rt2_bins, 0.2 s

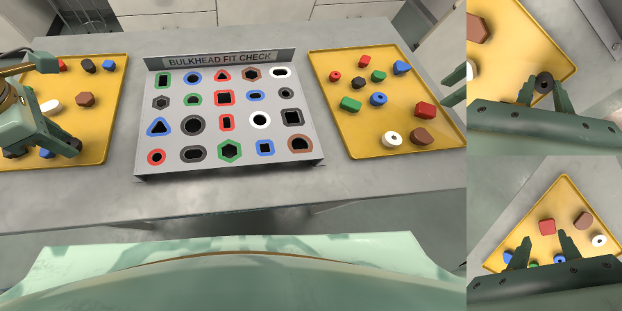R 446 -453 73, 1 0 -100, -88 47 -1, 50. L 369 317 40, 0 0 -100, -83 -55 0, 33. Base. Head -2 66. Camera 190 -2 358, 41 -2 -91, -4 -100 0

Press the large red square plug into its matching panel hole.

0 128 128 128 128 128 128 139 130 116 154 128 128 128 199 128 128 128 128 128
